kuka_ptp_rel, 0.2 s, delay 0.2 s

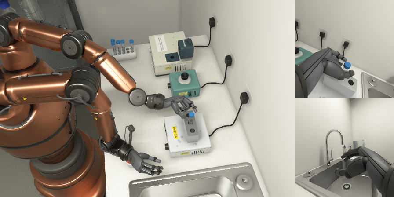R joints 2 75 -29 104 35 -86 60, 551 -392 139, 91 -21 -36, -1 -87 49, 35, tips 13 16 105, 20 63 105, 5 63 105, -9 34 56. L joints -25 93 10 45 40 -36 19, 703 -234 200, 58 -72 -38, -78 -63 0, 22, tips 12 -15 104, 12 -64 105, 5 -37 61, -8 -34 54. Torso joints 322. Camera 523 -798 1118, 2 59 -81, 99 -14 -7

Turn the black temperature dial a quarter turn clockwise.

R: PTP_REL {A1 -1.25, A2 0.76, A3 1.40, A4 0.60, A5 1.84, A6 -1.39, A7 -0.69}
R: GRIP(35.3)
L: PTP_REL {A1 1.22, A2 -5.02, A3 -0.25, A4 10.14, A5 -4.48, A6 -3.69, A7 5.55}
L: GRIP(22.3)
